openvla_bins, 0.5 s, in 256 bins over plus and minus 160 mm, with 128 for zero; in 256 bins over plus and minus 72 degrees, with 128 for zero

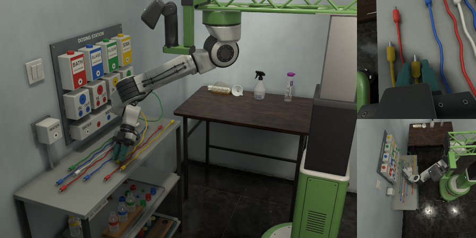R -275 179 1640, -25 93 -27, -92 -14 37, 23. Base. Camera 842, -2 -91 -40

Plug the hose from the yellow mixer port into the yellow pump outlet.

128 128 128 128 128 128 0 128 128 128
